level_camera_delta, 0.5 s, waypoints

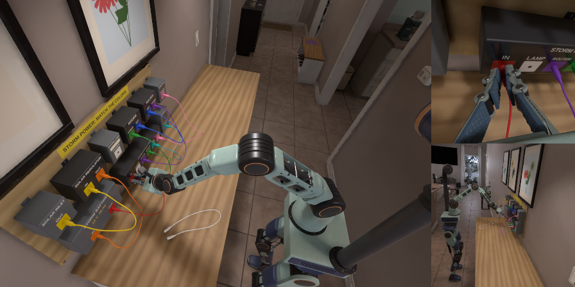R -299 818 557, -69 56 45, 21 -44 88, 10. Base. Camera 992, 5 71 70, 100 -7 0

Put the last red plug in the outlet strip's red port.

R499500500500501502519 B500500500
